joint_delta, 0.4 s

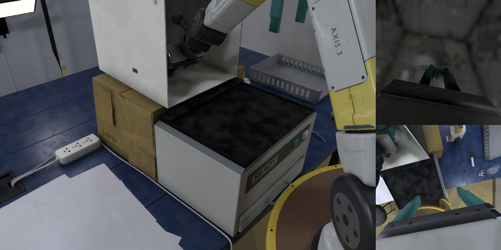R joints -5 2 -4 99 -9 80 3, 485 -204 445, 0 0 -100, 0 -100 0, 110. L joints -40 39 -27 99 158 0 -148, 776 -50 273, 73 -13 -67, -17 -98 0, 31. Camera 60 555 689, 60 -57 -56, -69 -72 0

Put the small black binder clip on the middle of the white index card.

R500501500499500500500500 L499502498501499504501527
